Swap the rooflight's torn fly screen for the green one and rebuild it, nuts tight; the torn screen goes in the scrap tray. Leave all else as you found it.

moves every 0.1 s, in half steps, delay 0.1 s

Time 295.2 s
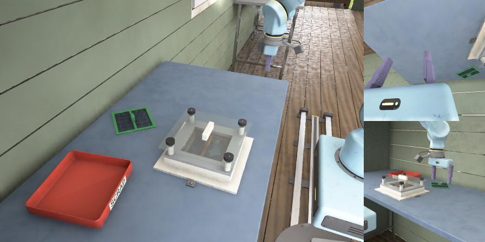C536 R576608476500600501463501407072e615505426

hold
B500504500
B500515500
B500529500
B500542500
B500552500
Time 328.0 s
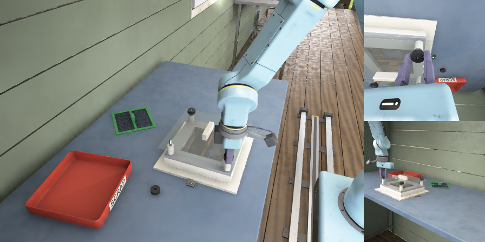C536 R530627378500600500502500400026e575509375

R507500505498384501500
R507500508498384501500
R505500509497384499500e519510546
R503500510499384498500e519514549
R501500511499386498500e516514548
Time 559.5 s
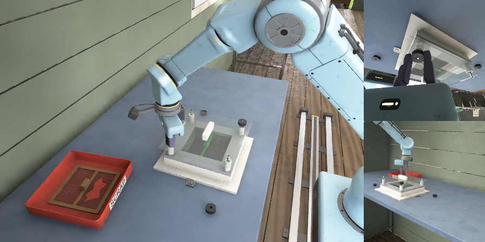C536 R490627400500600500474500597025e542529358

R503500501500528500500
hold
hold
R500500500500504500510
hold
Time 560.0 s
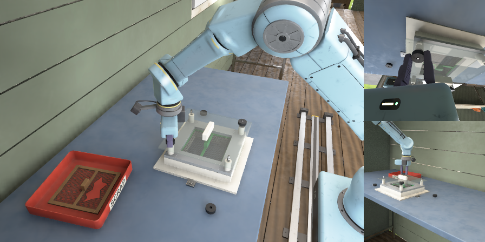C536 R490627400500600500495500600025e541530355

hold
hold
hold
hold
R501472502
R502444503499496498500
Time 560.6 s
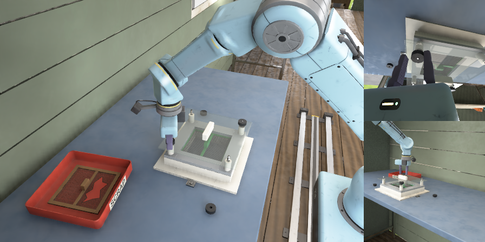C536 R490627400500600500497500600035e541530355

R508432491500476500500
R514444472500452500500
R524466449500424500500
R531490437500404500500
R534500430500394500500
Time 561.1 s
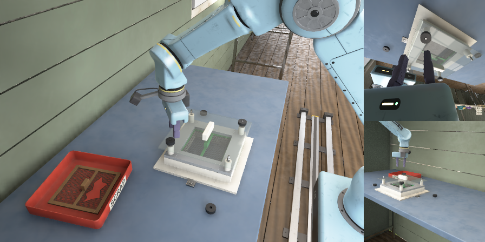C536 R494614395500600500463500593035e551521354

R536500429500390500500
R534500430500390500500
R533500428499390498500
R535500427499390498500
R536500429500392500500
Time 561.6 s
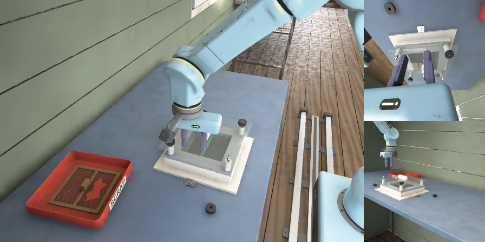C536 R503614375500600500401500516035e563512353

R536502429500390500500
R534510430499392498500
R531534434499398498500
R528560440498408501500
R520582459498436501500
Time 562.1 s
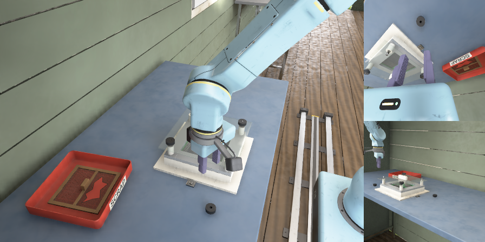C536 R513617357500600500435500424035e570508352

R510588478500466500500
R504572491500486500500
R501546497
R501522502
hold
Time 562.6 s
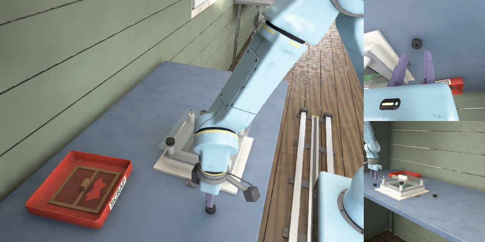C536 R516636350500600500463500407035e558515352

hold
R500500500
hold
hold
R500514500
R500528500
